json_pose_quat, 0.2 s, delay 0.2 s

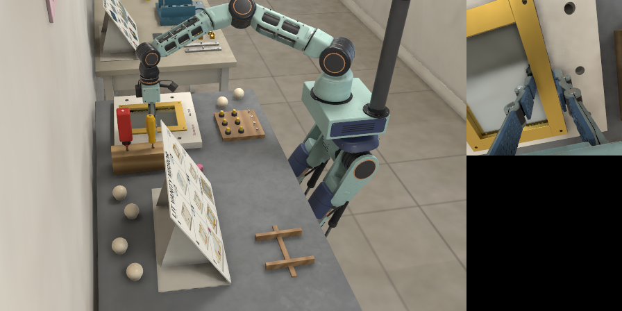R 660 -101 52, 0 -1 -100, 3 100 -1, 32. Base. Camera 750 1516 1109, -19 -78 -59, -98 21 3
{"arm": {"position": [0.660, -0.101, 0.052], "rotation": [0.002, -0.014, -1.000, 0.003], "gripper": 0.032}, "base": [0.000, 0.000, 0.000]}

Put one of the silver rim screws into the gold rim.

{"arm": {"position": [0.660, -0.100, 0.056], "rotation": [0.001, -0.014, -1.000, 0.004], "gripper": 0.046}}
